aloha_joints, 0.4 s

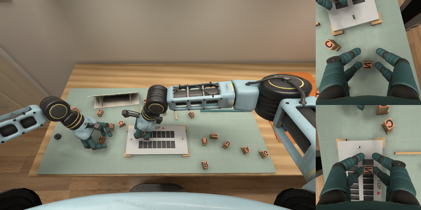R joints 72 17 -101 99 75 -59 84, 361 73 856, -6 32 -95, 100 0 -7, 15, tips 19 -16 131, 19 16 131, -19 17 131, -19 -17 131. L joints 28 74 -58 119 87 -63 19, 328 222 847, -12 -41 -91, -96 27 1, 32, tips 19 24 131, 19 -24 131, -19 -24 131, -19 24 131. Torso joints 743. Base. Head 0 57. Camera 123 2 1429, 54 0 -84, 0 -100 0
[0.488, 1.287, -1.015, 2.070, 1.520, -1.095, 0.339, 0.28, 0.019, 0.024, 0.131, 0.019, -0.024, 0.131, -0.019, -0.024, 0.131, -0.019, 0.024, 0.131, 1.252, 0.298, -1.761, 1.728, 1.314, -1.032, 1.472, 0.14, 0.019, -0.016, 0.131, 0.019, 0.016, 0.131, -0.019, 0.017, 0.131, -0.019, -0.017, 0.131, 0.743, 0.000, 0.000, 0.000, 0.000, 1.001]

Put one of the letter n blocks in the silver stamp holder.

[0.488, 1.288, -1.014, 2.069, 1.522, -1.094, 0.337, 0.28, 0.019, 0.024, 0.131, 0.019, -0.024, 0.131, -0.019, -0.024, 0.131, -0.019, 0.024, 0.131, 1.213, 0.399, -1.774, 1.832, 1.192, -0.907, 1.495, 0.14, 0.019, -0.016, 0.131, 0.019, 0.016, 0.131, -0.019, 0.009, 0.128, -0.019, -0.009, 0.128, 0.743, 0.000, 0.000, 0.000, 0.000, 1.001]
